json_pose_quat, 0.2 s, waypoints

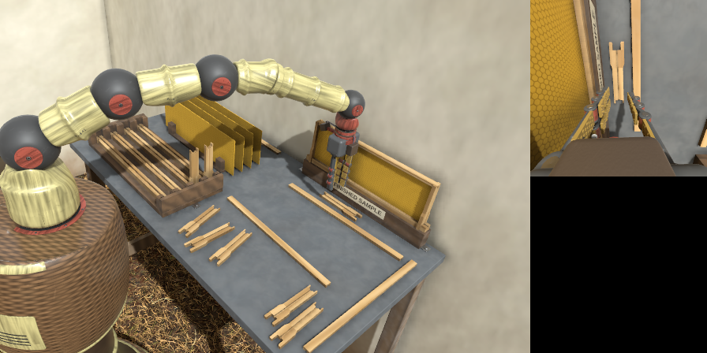R 484 -709 86, 3 -2 -100, -79 61 -4, 36. Base. Camera -699 -638 895, 81 11 -58, 19 -98 8
{"arm": {"position": [0.484, -0.709, 0.086], "rotation": [0.009, -0.443, 0.896, -0.016], "gripper": 0.036}, "base": [0.000, 0.000, 0.000]}

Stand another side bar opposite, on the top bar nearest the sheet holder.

{"arm": {"position": [0.484, -0.709, 0.063]}, "base": [0.000, 0.000, -0.001]}
